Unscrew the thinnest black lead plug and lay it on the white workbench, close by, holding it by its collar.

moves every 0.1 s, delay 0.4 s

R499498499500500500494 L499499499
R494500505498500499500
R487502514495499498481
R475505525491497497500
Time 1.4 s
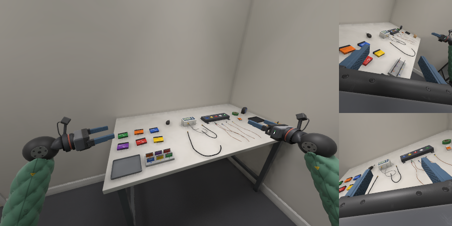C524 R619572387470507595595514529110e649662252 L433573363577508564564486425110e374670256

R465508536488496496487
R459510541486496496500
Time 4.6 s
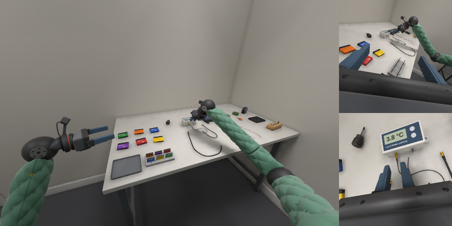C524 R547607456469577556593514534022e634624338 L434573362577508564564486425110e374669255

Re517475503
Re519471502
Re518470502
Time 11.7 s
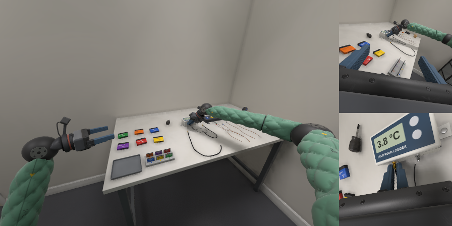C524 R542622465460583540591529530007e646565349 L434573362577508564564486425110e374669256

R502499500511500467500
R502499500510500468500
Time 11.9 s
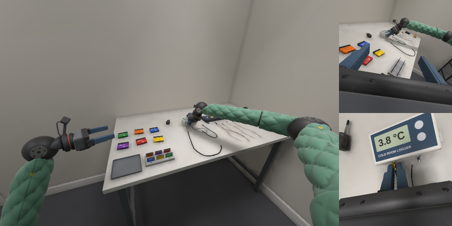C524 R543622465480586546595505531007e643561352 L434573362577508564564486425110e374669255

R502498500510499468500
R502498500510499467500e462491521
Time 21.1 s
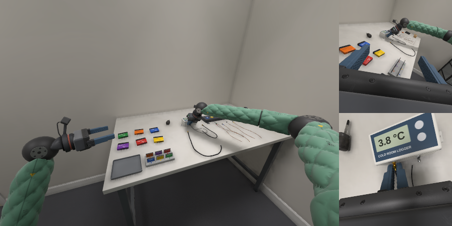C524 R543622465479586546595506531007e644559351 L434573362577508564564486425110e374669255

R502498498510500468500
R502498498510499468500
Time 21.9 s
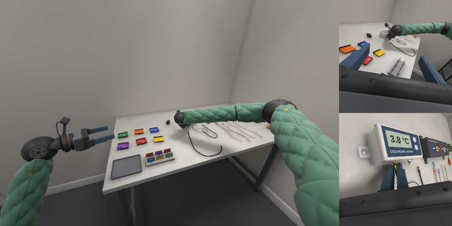C524 R544622465549553569559421519007e619548365 L434573362577508564564486425110e375669254

hold
R501499498500501499512
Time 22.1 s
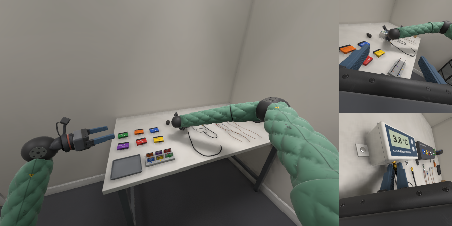C524 R544621465553545571550415516007e617548366 L434573361577508564564486425110e375669254

R500499499499501501500
R499500499496501511500
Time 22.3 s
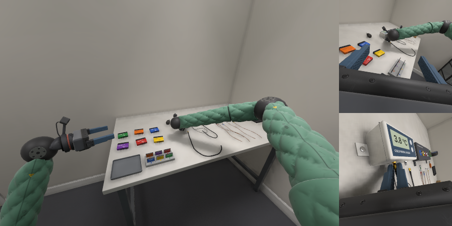C524 R544621465555543572548414516007e615547367 L434573361577508564564486425110e374669254

R499500499492500523500
R500502499487500538500
R499502498483500549500e546519476
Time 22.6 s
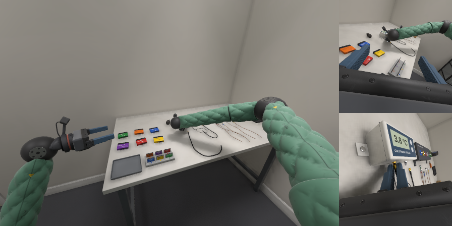C524 R544621465555543572547413516007e615547367 L434573361577508564564486425110e374669254

R498501498482500555500 L501498499
R496498498482500556500e543526472
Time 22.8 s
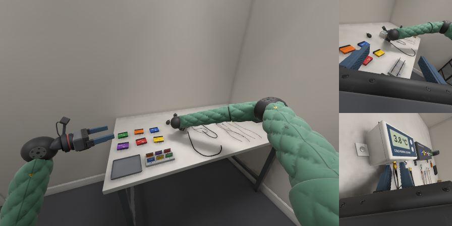C524 R544622465551551570556419518019e620549365 L434573362577508564564486425110e375669254

R496498498483500554500e536528475
R496497498485499550500 L499499499
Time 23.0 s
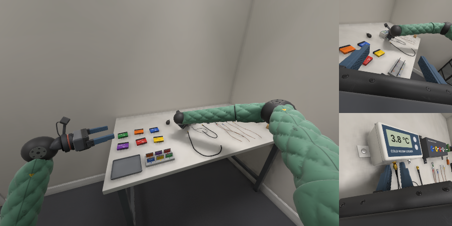C524 R544623465533570563576440525019e630552360 L434573362577508564564486425110e374669254

R496497498486499546500
R497496499487500544500 L498498499
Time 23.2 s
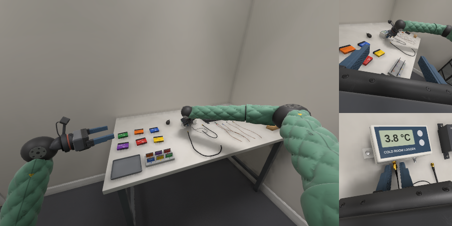C524 R543623465504585553592477530019e639557354 L434573362577508564564486425110e374669255

R496496499487500542500
R498497499488500538500
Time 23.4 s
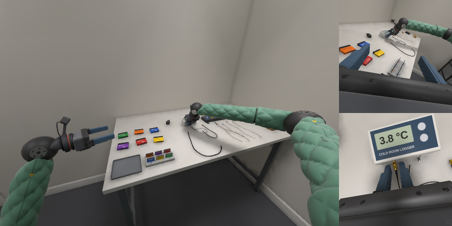C524 R542622465473586543594515531019e646562349 L434572362577509564564486425110e374669255

R498496499490500534481
R498496498494500523500
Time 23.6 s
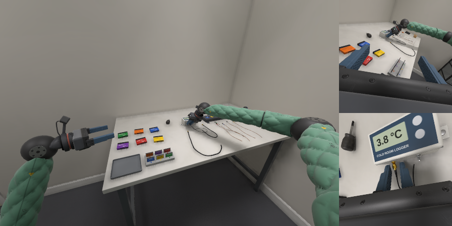C524 R542622465447577534585546528019e650569346 L434572362577509564564486425110e373669255

R499497498
L499499499
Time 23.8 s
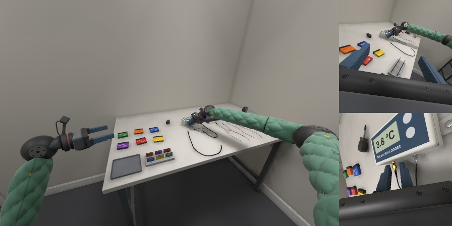C524 R541621465427563528568570522019e651578343 L434572362577509564564486425110e373669255

hold
R500500498501500497500
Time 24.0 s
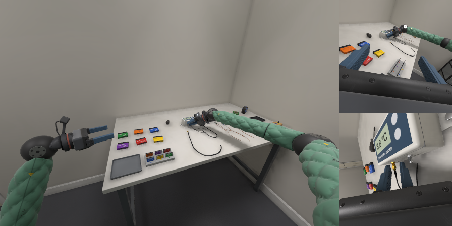C524 R541621465415547525552584517008e651584342 L434572362577509564564486425110e373669255

R500500498502500493500
R500500499504500487500
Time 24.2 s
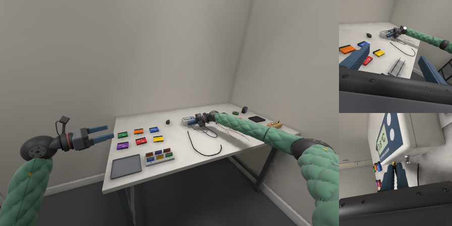C524 R541621465413544524548586516007e651585341 L433572362577509564564486425110e373669255

R500500499506500482500
R500501498508499475500
